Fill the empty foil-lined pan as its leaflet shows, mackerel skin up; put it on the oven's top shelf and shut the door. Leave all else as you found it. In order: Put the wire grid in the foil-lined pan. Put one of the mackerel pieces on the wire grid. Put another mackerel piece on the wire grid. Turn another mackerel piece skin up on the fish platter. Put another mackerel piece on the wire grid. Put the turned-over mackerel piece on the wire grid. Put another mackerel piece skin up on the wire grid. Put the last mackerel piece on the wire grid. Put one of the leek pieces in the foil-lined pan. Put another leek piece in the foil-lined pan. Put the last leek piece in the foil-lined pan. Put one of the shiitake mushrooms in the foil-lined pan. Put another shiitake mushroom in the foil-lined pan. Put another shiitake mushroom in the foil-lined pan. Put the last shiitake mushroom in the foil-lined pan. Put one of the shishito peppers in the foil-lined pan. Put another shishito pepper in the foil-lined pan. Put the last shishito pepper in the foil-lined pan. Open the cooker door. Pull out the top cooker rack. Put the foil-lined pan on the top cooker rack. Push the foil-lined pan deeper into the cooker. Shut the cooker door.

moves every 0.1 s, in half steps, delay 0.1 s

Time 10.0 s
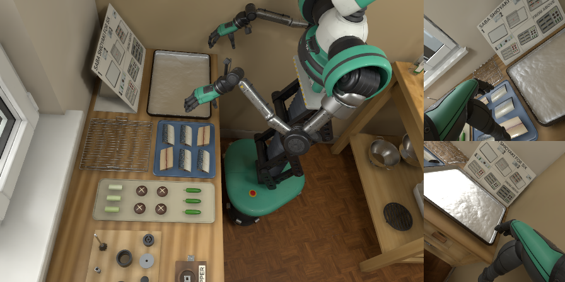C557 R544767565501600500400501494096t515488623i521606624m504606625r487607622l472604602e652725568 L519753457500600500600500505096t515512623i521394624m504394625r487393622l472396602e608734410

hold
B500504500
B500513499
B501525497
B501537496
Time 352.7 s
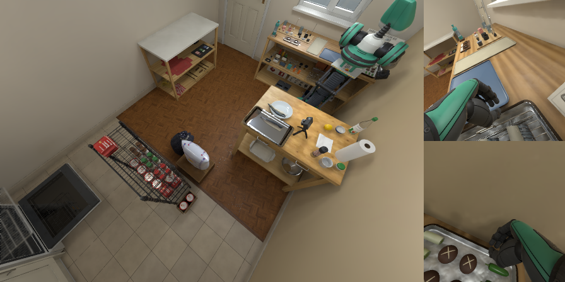C564 R999797653525596513577488437003t516541622i521558624m504560624r487562622l472564609e967763585 L971796734518597517579496438009t515464623i521440625m504439625r487441621l472439609e899748697

Lt501492498i500505499m500503499
L502498500t500503501i500498501m500500501
Lt499502501i500499501m500500501
Lt499507502i501498501
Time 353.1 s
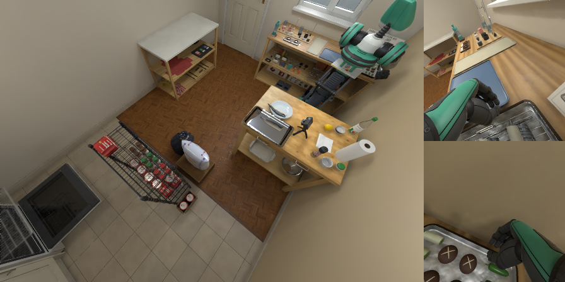C564 R999797653525596513577488437014t515533624i521561625m504561625r487562622l472564609e967763585 L971796734518597517579496438002t516459622i520443625m504441625r487441621l472439609e899748697

hold
hold
R506516492 L498520496
R514534484 L496538494500500502500
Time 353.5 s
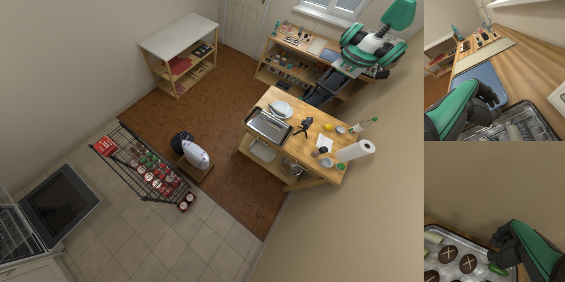C564 R999797653525596513577488437014t515533624i521561625m504561625r487562622l472564609e967763585 L972796734518597517579496438009t515465624i521441625m504441625r487441621l472439609e899748697

R514546482 L496548494
R510542488 L500542498
R504538494 L500538498
R500532498 L498532500
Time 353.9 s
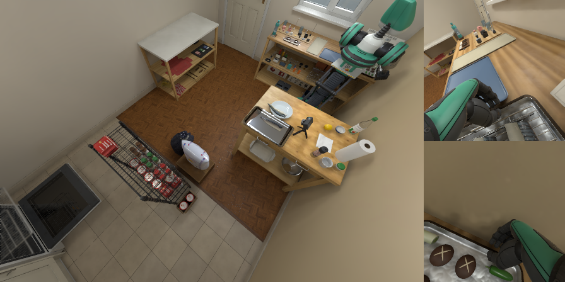C564 R999805650525596513577488437014t515533624i521561625m504561625r487562622l472564609e966764583 L971805733517597517579497438009t515465624i521441625m504441625r487441621l472439609e900749694

R498528500 L498526500
R498522500 L498520500
R500512500 L500512500
L498510500
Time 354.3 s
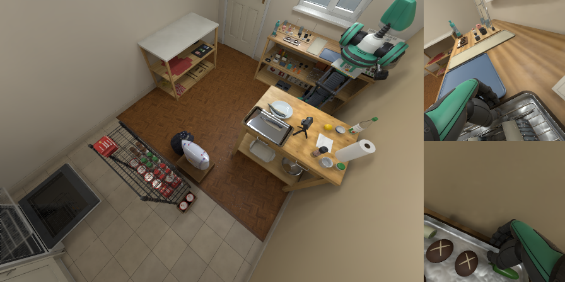C564 R999811650525596513577488437014t515533624i521561625m504561625r487562622l472564609e965764583 L971810733517597517579497438008t515465624i521441625m504442625r487441621l472439609e901749692

Lr500498501
Rt500502500i500498500m500497500r500497500l500496500 Lt500498500i500503500m500500501r500501501l500503500
Rt500504500i500496500m500495500r500495500l500494500 Lt500496500i500505500m500502501r500503501l500505500
Ri500495500m500494500r500495500l500494500 Lt500496500i500506500m500502501r500503501l501505500
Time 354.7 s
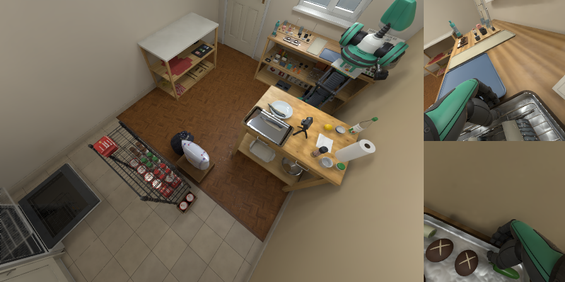C564 R999811649525596513577488437012t515534624i521560625m504560626r487561622l472562610e965764583 L971810733517597517579497438005t515463624i521443626m504445624r488444621l472440609e901749692

Rt500504500i500495500m500494500r500495500l500494500 Lt500501500i500506500m500502501r500504500l501505500
Rt500503500i500495500m500499499r500495500l500494500 Lt500493497i499504498m500499500r500504500l500505500
Rt500503500i500494500r500494500l501499499 Lt502478491i499510495m500502499
Rt500503500i500500499r500500499 Lt504465482i498515491m500505497r501504498
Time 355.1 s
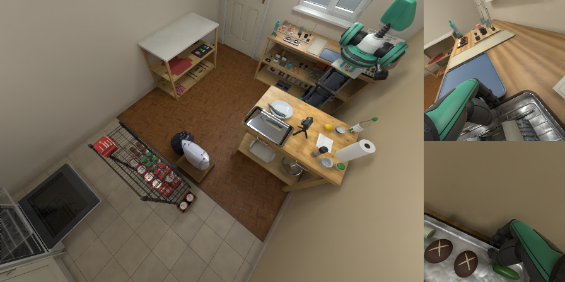C564 R999811649525596513577488437003t515538624i521555626m504555626r487555622l472556610e965764583 L971810733517597517579497438000t515463624i521448626m504448624r487448622l472446609e901750692

Ri500501499m500501500 Lt505464480i498517491m500507496r501506497
Rt501512496i499491497m500497499r501496499 Ll501503499
Rt503524488i498481493m500492497r501496498
Rt505534480i498476489m501489495r501494497l500498500 Lt505465481
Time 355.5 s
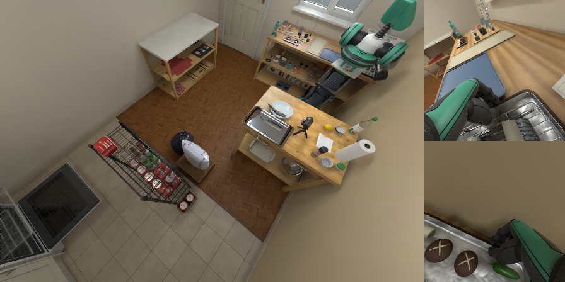C564 R999811649525596513577488437000t516541624i521554626m504555625r487555622l473557609e965764583 L971810733517597517578497438000t515460623i523449624m504448623r487448622l472448609e901749692

Rt505533481r501493497 Li496516492
Ri502477489r501495498l499498500
Rt504532482i499477489l499497499
Rr501494498
L500502500
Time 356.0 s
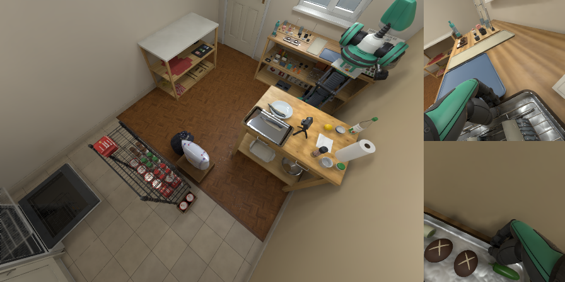C564 R999812649525596513577488437000t516542623i521553626m505554624r488554622l472555609e965764583 L971810733517597517578497438000t516460624i524449624m504448623r487448622l472448609e901750692

R500490504 L500494500
R498482504 L500486500
R498472504e508494496 L498476500
R494464502 L494466500
R488454504502502498500 L488456500
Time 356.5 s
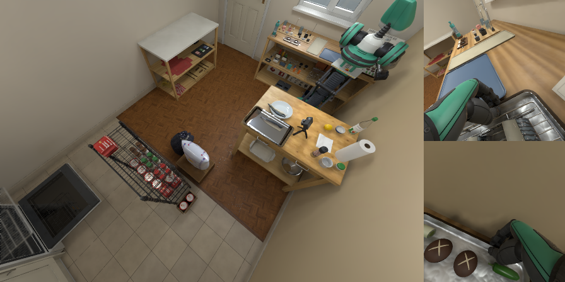C564 R999809650525596512577488437000t516542623i521553626m505554624r488554622l472555609e966764583 L971809734517597517578497438000t516460624i524448625m504448623r487448622l472448609e900750693

R480450508 L484450506
R476444516 L482444516500500498500r501507497l502502499
R472446524500504500500 L482444528500502498500e478492534
R468450534500506500500 L483448542500504500500e482486536
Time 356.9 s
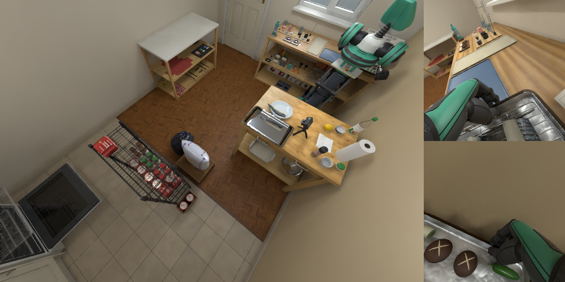C564 R999802651525596513577488437000t516542623i521553626m505554624r488554622l472555609e966764583 L968801735517597517578497438000t516460624i524448625m504447623r487448622l472448609e896751697

R465456542500508500500 L485454552500504500500e486484534
R463458546502508500500l501498500 L485458556500504500500e488484530
R465460546502508500500 L485460556500506498500e486484528
R469464542500506498500 L487462550500506498500i496517491r502508496l500502499e488482524
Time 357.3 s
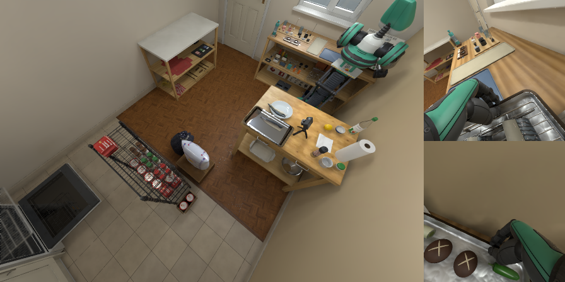C564 R999793660525596512574489434000t516542623i521553626m505554624r488554622l472555609e966763590 L965792746517597516575497434000t516460624i524448625m504447623r487448622l473448609e892749703

R474470534500506498500 L489468540e492484520
R482478520 L494478522
L498488508500500500500t505466481i500517492m501508496l502502499
L500492498
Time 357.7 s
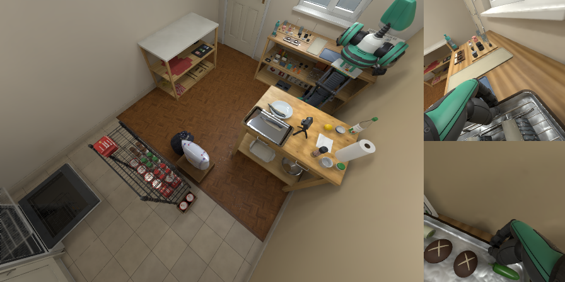C564 R999789666527596511572488432000t516542623i521553626m505554625r488554622l473555609e965761597 L963788754518597515574497432000t515459623i519448624m503447624r488447622l472448609e890746708

hold
hold
B499501504
Ll500502499 B497502511
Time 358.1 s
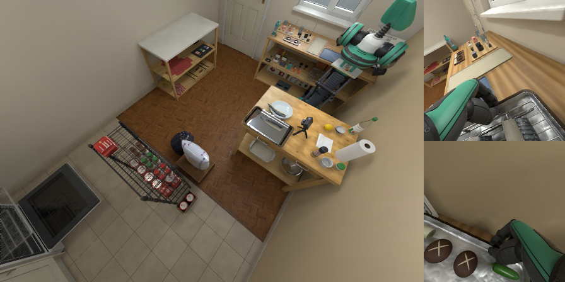C564 R999789666526596511572488432000t516542623i521553626m505554624r488554622l473555609e965761598 L963788754518597515573497432000t515459623i519448625m504447624r488447622l472448609e890746708

B495504520
B492505528
B490507536
B488508544
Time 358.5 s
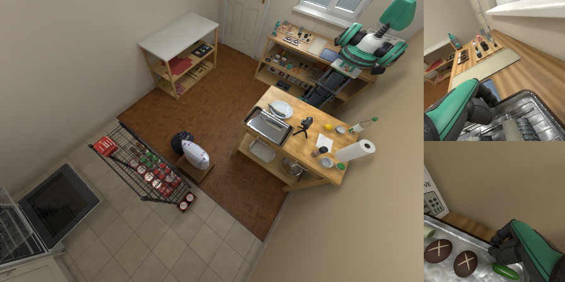C564 R999789672526596512575488435000t516542623i521553626m505554625r488554622l473555609e963761601 L954788757517597516576497436000t515459623i519448625m504447624r488447622l472448609e883746708

B486509551
B483510558
B481511564
B480512570
